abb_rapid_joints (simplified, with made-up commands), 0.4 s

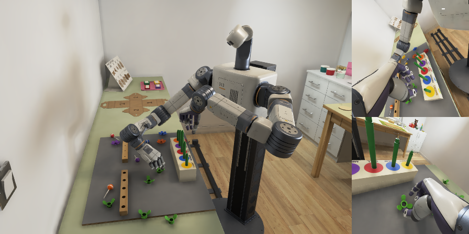R joints 44 23 -41 75 86 -99 -61, 490 -108 52, -30 -2 -95, -23 97 5, 24, tips 15 20 124, 15 74 125, 6 43 74, -10 40 66, -22 39 60. L joints 84 38 -72 118 108 -70 -27, 388 18 278, 2 -3 -100, 25 97 -2, 23, tips 15 -28 125, 24 -66 125, 6 -66 125, -10 -40 66, -21 -39 59. Torso joints 711. Base. Camera 1101 789 806, -57 -71 -41, -78 62 1
T_ROB_R: MoveAbsJ [44.0,23.2,-41.3,75.2,86.4,-99.3,-61.3], v10, fine, tool0;
T_ROB_R: g_MoveTo 24.0;
T_ROB_R: Set_thumb [14.8,19.8,124.1];
T_ROB_R: Set_index [14.9,74.1,125.3];
T_ROB_R: Set_middle [6.1,43.5,74.4];
T_ROB_R: Set_ring [-10.1,40.0,66.2];
T_ROB_R: Set_little [-21.6,39.1,59.6];
T_ROB_L: MoveAbsJ [83.7,38.2,-71.6,117.8,107.7,-69.8,-26.6], v10, fine, tool0;
T_ROB_L: g_MoveTo 23.1;
T_ROB_L: Set_thumb [14.8,-27.7,124.5];
T_ROB_L: Set_index [24.1,-65.6,125.3];
T_ROB_L: Set_middle [6.2,-66.0,124.9];
T_ROB_L: Set_ring [-10.1,-39.9,65.9];
T_ROB_L: Set_little [-21.3,-38.7,59.4];
Set_torso [711.1];
Set_base [0.0,0.0,0.0];

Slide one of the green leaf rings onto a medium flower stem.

T_ROB_R: MoveAbsJ [42.7,22.8,-41.9,73.0,84.9,-97.4,-64.3], v60, fine, tool0;
T_ROB_R: g_MoveTo 14.0;
T_ROB_R: Set_thumb [14.9,27.1,124.1];
T_ROB_R: Set_index [15.0,65.9,125.3];
T_ROB_R: Set_middle [6.7,43.5,74.3];
T_ROB_R: Set_ring [-10.1,40.1,66.9];
T_ROB_R: Set_little [-21.3,38.8,60.1];
T_ROB_L: g_MoveTo 23.3;
T_ROB_L: Set_thumb [14.7,-27.8,124.5];
T_ROB_L: Set_ring [-10.1,-39.8,65.9];
T_ROB_L: Set_little [-21.0,-38.7,59.4];
